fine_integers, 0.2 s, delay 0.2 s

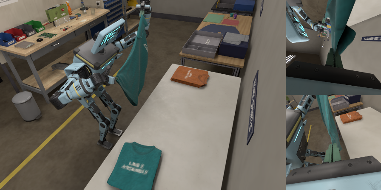R 405 -235 1196, 4 87 -49, 100 -4 1, 2. L 402 228 1494, 28 -90 -35, 96 29 0, 2. Base. Camera 1131 -1196 2013, -36 68 -64, 90 44 -3
40547,-23519,119588,-16150,-15500,-9506,231,40153,22814,149380,12002,16249,-8348,243,0,0,0

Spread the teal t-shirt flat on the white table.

39763,-25252,123003,-17791,-15735,-9018,14,39573,25761,142618,13004,17282,-7653,0,-3,0,0
